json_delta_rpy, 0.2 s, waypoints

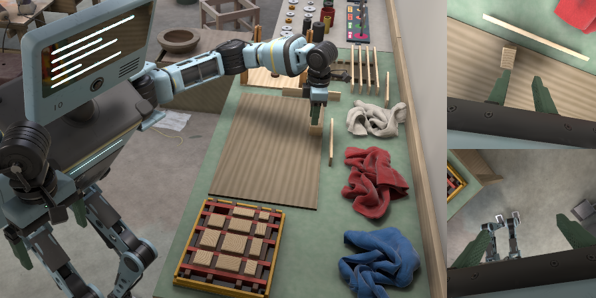R 414 -278 272, 0 0 -100, 0 -100 0, 110. L 495 589 93, 1 -1 -100, 55 -84 2, 37. Base. Camera 999 -546 930, -47 62 -62, 80 60 -1

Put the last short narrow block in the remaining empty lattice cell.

{"left": {"position": {"x": -2.0, "y": 26.0, "z": -18.0}, "rotation": {"roll": 0.4, "pitch": -0.3, "yaw": 0.2}}, "base": {"forward": 0.2, "left": -0.5, "turn_left": 0.0}}
